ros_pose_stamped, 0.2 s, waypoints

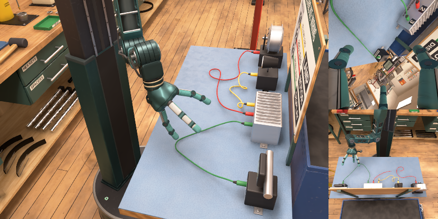R 443 -188 167, 76 13 -64, 59 26 76, 148, tips 0 -84 153, 73 42 153, -73 42 153. Base. Camera 772 -784 779, -45 63 -64, 84 54 -6
pose: {position: {x: 0.4429, y: -0.1883, z: 0.1666}, orientation: {x: 0.526, y: 0.736, z: 0.304, w: 0.297}}
gripper: {position: 0.1478}
thumb: {thumb_x: 0.0000, thumb_y: -0.0842, thumb_z: 0.1527}
index: {index_x: 0.0730, index_y: 0.0421, index_z: 0.1528}
middle: {middle_x: -0.0729, middle_y: 0.0421, middle_z: 0.1528}
base: {forward: 0.0000, left: 0.0000, turn_left: 0.000}

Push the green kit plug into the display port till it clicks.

finished: true
